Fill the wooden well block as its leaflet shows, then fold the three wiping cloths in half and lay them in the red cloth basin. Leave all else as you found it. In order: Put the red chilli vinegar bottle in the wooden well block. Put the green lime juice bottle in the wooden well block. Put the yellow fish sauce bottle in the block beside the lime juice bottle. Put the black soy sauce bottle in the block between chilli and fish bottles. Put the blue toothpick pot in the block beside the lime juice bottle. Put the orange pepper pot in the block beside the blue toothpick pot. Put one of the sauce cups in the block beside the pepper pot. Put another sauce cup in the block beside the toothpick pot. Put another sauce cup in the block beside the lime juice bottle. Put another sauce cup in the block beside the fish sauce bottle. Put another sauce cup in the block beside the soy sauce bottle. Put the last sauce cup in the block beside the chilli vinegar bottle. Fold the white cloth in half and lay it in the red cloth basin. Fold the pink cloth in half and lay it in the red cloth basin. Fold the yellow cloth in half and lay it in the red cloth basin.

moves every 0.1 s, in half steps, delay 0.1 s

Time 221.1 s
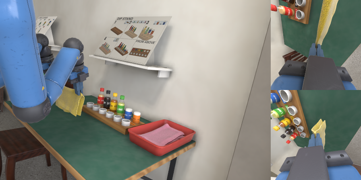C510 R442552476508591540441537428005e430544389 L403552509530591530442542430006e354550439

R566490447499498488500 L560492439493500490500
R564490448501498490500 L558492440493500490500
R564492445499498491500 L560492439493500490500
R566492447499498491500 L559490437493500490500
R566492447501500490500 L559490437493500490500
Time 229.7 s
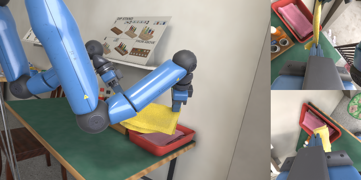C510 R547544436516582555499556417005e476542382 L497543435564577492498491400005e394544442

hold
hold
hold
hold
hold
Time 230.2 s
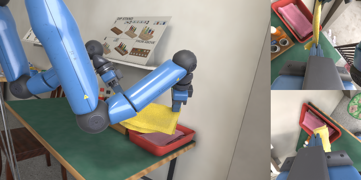C510 R547544436516582555499556417005e476542382 L497543435564577492498491400005e394544442

R504498507499496498500 L501500502496496501500
R512498514501492497500 L507502503489490502500
R520498523501488497500 L518502502482486502500
R525500531501484497500 L526500499479482502500
R529500536502482496500 L531498499478480503500
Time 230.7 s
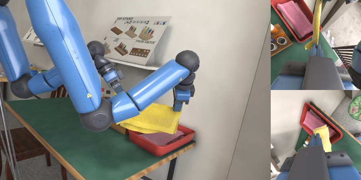C510 R549544439514582556504556417005e479541384 L499544435563577490504483402005e396544442

R529498536502482496500 L533498500475482502500
R530498535501482494500 L535498498473482503500
R529498536501482494500 L535498498474480505500
R528498539504482495500 L539498501476480504500
R528498539504480495500 L542498501475482502500
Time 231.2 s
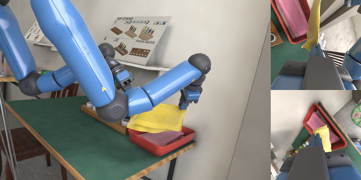C510 R557544449506581559520557420005e488534389 L508544434563576484523462410005e403540443

R530498538504478495500 L543498500474482505500
R532496541506478494500 L548496500474482505500
R530498542506478494500 L550498500474482505500
R530498545506478494500 L553500501474482505500
R531504547504476492500 L559504502476482507500
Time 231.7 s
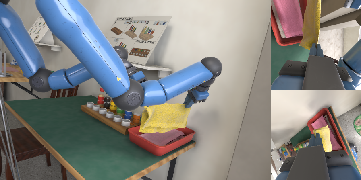C510 R565543460496578562538559429005e499525394 L521543433563574477539444427005e412535445

R530510549503476491500 L563510504477484508500
R527516544502478489500 L558516505479486509500
R522520536499482488500 L547518505484488508500
R514516524498488489500 L534516504489492505500
R508508516500492493500 L521510503493496504500
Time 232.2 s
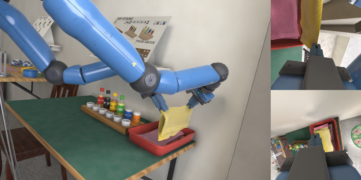C510 R573547472488578562557556440005e508511402 L537547434561574472553435445005e424525446

R503504508501496494500 L508504502
hold
hold
R500498500500500500500
hold
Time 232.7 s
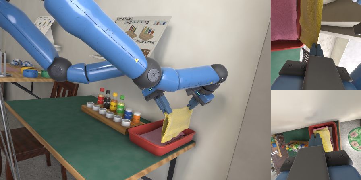C510 R574548474488578561562554443005e509509403 L541548434561574471555435448005e427522447

hold
hold
hold
hold
hold
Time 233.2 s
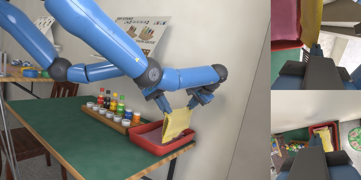C510 R574548474488579561562554443005e509508404 L541548434561574471555435448005e427522447

hold
hold
hold
hold
hold
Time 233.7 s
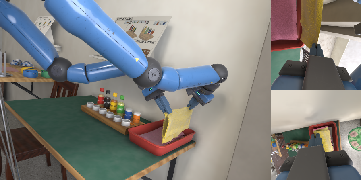C510 R574548474488579561562554443005e509508404 L541548434561574471555435448005e427522447

hold
hold
hold
hold
hold
R499504506 L493504507498500501500
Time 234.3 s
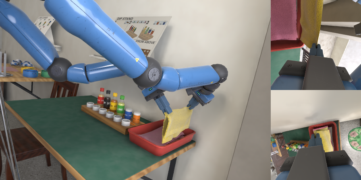C510 R574548474488579561562554443005e509508404 L541548434561574471555435448005e427522447

R495510511503502501500 L489510512
R490518514 L487518513499500503500
R490524514 L486524512502500503500
R497528507501502497500 L492530506
R502532499499502496500 L499534498501500502500
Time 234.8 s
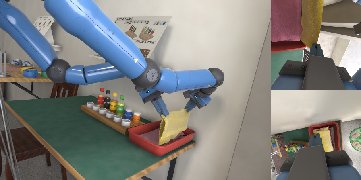C510 R572553477488578561561555443005e508509404 L538553437560575472556436448005e425524448

R500534500 L499536498502500503500
R498532504 L495532503502500503500
R491528511499502498500 L485528510502502506500
R483524518499502496500 L478526517503502508500
R478522522 L476526521506502508500
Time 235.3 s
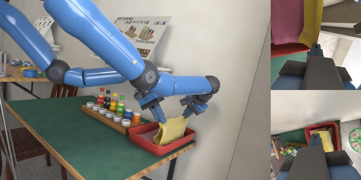C510 R571562478490579560562553442005e507511405 L537561438557578473558439446005e424525448

R478520522 L473526520506502508500
R480522520501502497500 L474524519506500508500
R482522519 L476524518506500508500
R482522519501502497500 L477526520504502509500
R480522520501502497500 L476526521504502509500
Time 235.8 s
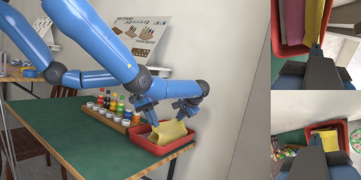C510 R565568483491579560562551441005e502515407 L531568443552582478562446443005e422527449

R481522522502502496500 L474524519504502509500
R480520520 L474524519504502509500
R480520520501502497500 L474524519506502508500
R480522520499502496500 L474524519506502508500
R480522520 L474526519504502509500
